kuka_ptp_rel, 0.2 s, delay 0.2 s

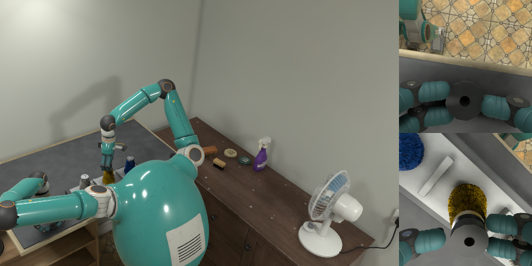R joints 154 41 -101 114 -49 66 135, 320 30 146, 0 1 -100, -69 72 1, 34, tips 0 -26 129, 12 25 131, -12 25 130. L joints 101 113 -91 139 -71 82 139, 239 350 12, -30 -3 -95, -10 100 0, 23, tips 0 21 129, 12 -21 131, -12 -17 129. Torso joints 431. Base. Camera -915 769 1323, 57 -61 -56, -67 -73 11

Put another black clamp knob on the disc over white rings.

R: PTP_REL {A1 -4.71, A2 0.06, A3 5.23, A4 -0.18, A5 -3.19, A6 3.75, A7 -22.67}
R: GRIP(34.5)
L: GRIP(7.8)
